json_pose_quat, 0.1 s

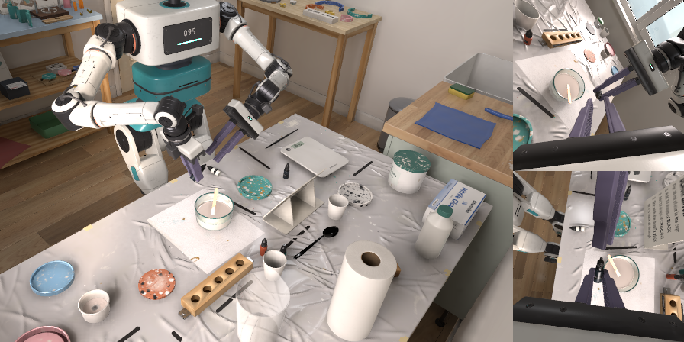R 492 -248 141, -4 34 -94, 100 1 -4, 19. L 492 -178 181, -1 -82 -57, -38 -52 76, 26. Base. Camera 1276 -854 903, -54 60 -60, 70 71 8
{"right": {"position": [0.492, -0.248, 0.141], "rotation": [0.137, -0.695, -0.697, -0.106], "gripper": 0.019}, "left": {"position": [0.492, -0.178, 0.181], "rotation": [0.457, 0.868, -0.175, 0.087], "gripper": 0.026}, "base": [0.000, 0.000, 0.000]}

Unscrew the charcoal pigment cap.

{"right": {"gripper": 0.012}, "left": {"rotation": [0.456, 0.868, -0.175, 0.086]}}
